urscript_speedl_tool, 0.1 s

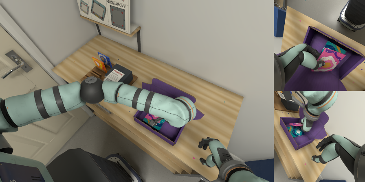R 184 468 54, -14 99 4, 26 0 97, 26, tips 13 20 105, 18 59 105, 3 58 105. L 82 543 223, -38 65 66, -57 -73 38, 1, tips 13 -32 104, 18 -45 105, 4 -46 104. Base. Camera 646, -5 84 54, 100 6 0

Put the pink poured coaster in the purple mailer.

speedl(in_tool([0.000, 0.000, 0.000, 0.00, 0.00, 0.00]), a=5) # right
rq_move(172) # right
set_thumb([0.000, 0.000, 0.000]) # right
set_index([0.000, 0.000, 0.000]) # right
set_middle([0.000, 0.000, 0.000]) # right
speedl(in_tool([0.022, -0.076, 0.065, -0.09, -0.07, 0.02]), a=5) # left
rq_move(255) # left
set_thumb([0.000, 0.000, 0.000]) # left
set_index([0.000, 0.000, 0.000]) # left
set_middle([0.000, 0.000, 0.000]) # left
set_base([0.000, 0.000, 0.00])
